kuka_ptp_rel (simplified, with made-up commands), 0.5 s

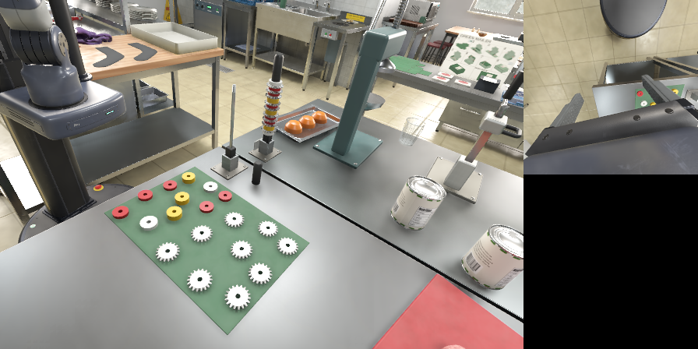R joints 48 17 79 0 85 -48, 330 -304 313, 0 0 -100, 0 100 0, 110. Torso joints 495. Base. Camera 1027 -475 512, -32 73 -61, 87 48 11

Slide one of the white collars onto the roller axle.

PTP_REL {A1 -0.07, A2 0.19, A3 -0.13, A4 -0.02, A5 -0.01, A6 0.07}
SET_base({forward 24.9, left -8.4, turn_left 0.00})
